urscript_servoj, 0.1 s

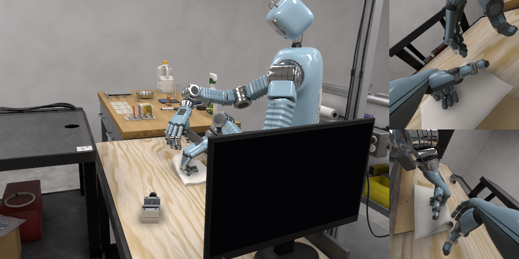R joints 53 22 -45 84 77 -71 -35, 458 108 88, -7 -14 -99, 0 99 -14, 81, tips 16 39 127, 25 136 127, 6 137 127, -11 139 122, -28 141 106. L joints -3 28 -24 133 -7 -98 66, 363 203 8, -15 -19 -97, -81 -54 24, 4, tips 118 -57 67, 22 -78 114, 5 -78 112, -11 -77 110, -34 -114 107. Torso joints 485. Camera -169 1415 562, 39 -88 -27, -91 -41 3
servoj([0.9238, 0.3810, -0.7936, 1.4591, 1.3433, -1.2333, -0.6061]) # right
rq_move(63) # right
set_thumb([0.016, 0.039, 0.127]) # right
set_index([0.025, 0.136, 0.127]) # right
set_middle([0.006, 0.137, 0.127]) # right
set_ring([-0.011, 0.139, 0.122]) # right
set_little([-0.028, 0.141, 0.106]) # right
servoj([-0.0490, 0.4820, -0.4269, 2.3134, -0.1229, -1.7023, 1.1524]) # left
rq_move(245) # left
set_thumb([0.118, -0.057, 0.067]) # left
set_index([0.022, -0.078, 0.114]) # left
set_middle([0.005, -0.078, 0.112]) # left
set_ring([-0.011, -0.077, 0.110]) # left
set_little([-0.034, -0.114, 0.107]) # left
set_torso([0.485])

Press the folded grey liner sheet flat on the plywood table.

servoj([0.8988, 0.3432, -0.8198, 1.4168, 1.3161, -1.1928, -0.6316]) # right
rq_move(72) # right
set_thumb([0.016, 0.040, 0.127]) # right
set_little([-0.028, 0.142, 0.106]) # right
servoj([-0.0529, 0.4812, -0.4261, 2.3055, -0.1168, -1.6949, 1.1540]) # left
set_thumb([0.118, -0.058, 0.067]) # left
set_index([0.022, -0.079, 0.113]) # left
set_middle([0.005, -0.079, 0.114]) # left
set_ring([-0.011, -0.078, 0.109]) # left
set_little([-0.034, -0.113, 0.106]) # left
